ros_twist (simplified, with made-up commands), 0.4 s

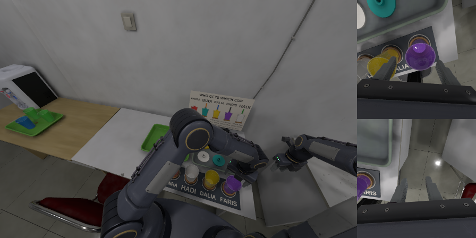R 447 -407 163, -1 0 -100, 25 -97 0, 38. L 345 -193 152, 0 0 -100, -41 -91 0, 84. Base. Camera 51 19 789, 69 20 -70, 27 -96 0

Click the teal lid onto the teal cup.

right_twist: {linear: {x: 0.033, y: 0.156, z: -0.047}, angular: {x: 0.00, y: 0.00, z: 0.00}}
right_gripper: {position: 0.038}
left_twist: {linear: {x: 0.142, y: 0.169, z: 0.059}, angular: {x: 0.00, y: 0.00, z: 0.25}}
left_gripper: {position: 0.022}
cmd_vel: {linear: {x: 0.000, y: 0.000}, angular: {z: 0.000}}
